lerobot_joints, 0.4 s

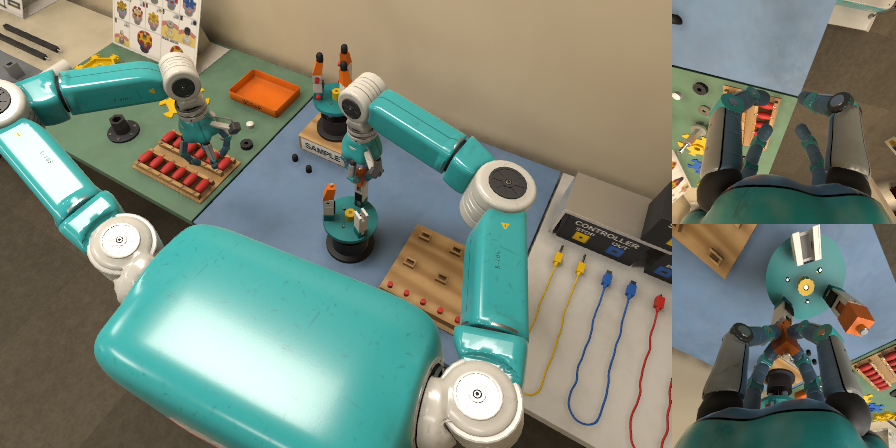R joints 97 14 -66 70 89 -97 -7, 462 52 218, 4 1 -100, 13 99 1, 15, tips 0 -14 122, 14 0 122, 0 15 122, -15 0 122. L joints 98 96 -91 121 -73 83 -84, 368 387 225, 0 0 -100, -60 -80 0, 44, tips 0 29 123, 29 0 123, 0 -29 123, -29 0 123. Torso joints 435. Base. Camera -127 -173 932, 51 25 -82, 42 -91 -2
{"right_j1.pos": 96.9, "right_j2.pos": 13.9, "right_j3.pos": -65.9, "right_j4.pos": 70.3, "right_j5.pos": 89.2, "right_j6.pos": -96.6, "right_j7.pos": -6.7, "right_grip.pos": 12, "right_thumb_x.pos": 0.0, "right_thumb_y.pos": -14.3, "right_thumb_z.pos": 121.7, "right_index_x.pos": 14.3, "right_index_y.pos": 0.0, "right_index_z.pos": 121.6, "right_middle_x.pos": 0.0, "right_middle_y.pos": 14.5, "right_middle_z.pos": 121.7, "right_ring_x.pos": -15.0, "right_ring_y.pos": 0.0, "right_ring_z.pos": 121.6, "left_j1.pos": 98.2, "left_j2.pos": 96.3, "left_j3.pos": -90.5, "left_j4.pos": 121.3, "left_j5.pos": -73.4, "left_j6.pos": 82.7, "left_j7.pos": -84.3, "left_grip.pos": 35, "left_thumb_x.pos": 0.0, "left_thumb_y.pos": 28.8, "left_thumb_z.pos": 122.8, "left_index_x.pos": 29.2, "left_index_y.pos": 0.0, "left_index_z.pos": 123.3, "left_middle_x.pos": 0.0, "left_middle_y.pos": -28.9, "left_middle_z.pos": 122.8, "left_ring_x.pos": -28.8, "left_ring_y.pos": 0.0, "left_ring_z.pos": 122.8, "t1.pos": 435.1, "forward.pos": 0.0, "left.pos": 0.0, "turn_left.pos": 0.0}

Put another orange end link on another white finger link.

{"right_j1.pos": 95.4, "right_j2.pos": 13.7, "right_j3.pos": -66.6, "right_j4.pos": 71.0, "right_j5.pos": 88.2, "right_j6.pos": -95.6, "right_j7.pos": -6.5, "right_grip.pos": 0, "right_thumb_x.pos": 0.0, "right_thumb_y.pos": -5.3, "right_thumb_z.pos": 116.7, "right_index_x.pos": 0.3, "right_index_y.pos": 0.0, "right_index_z.pos": 113.7, "right_middle_x.pos": 0.0, "right_middle_y.pos": 0.3, "right_middle_z.pos": 114.5, "right_ring_x.pos": -1.0, "right_ring_y.pos": 0.0, "right_ring_z.pos": 113.6, "left_j1.pos": 98.2, "left_j2.pos": 96.2, "left_j3.pos": -90.6, "left_j4.pos": 121.2, "left_j5.pos": -73.4, "left_j6.pos": 82.7, "left_j7.pos": -84.3, "left_grip.pos": 35, "left_thumb_x.pos": 0.0, "left_thumb_y.pos": 28.9, "left_thumb_z.pos": 122.8, "left_index_x.pos": 28.9, "left_index_y.pos": 0.0, "left_index_z.pos": 123.1, "left_middle_x.pos": 0.0, "left_middle_y.pos": -29.0, "left_middle_z.pos": 122.7, "left_ring_x.pos": -28.9, "left_ring_y.pos": 0.0, "left_ring_z.pos": 122.7, "t1.pos": 435.1, "forward.pos": 0.0, "left.pos": 0.0, "turn_left.pos": 0.0}
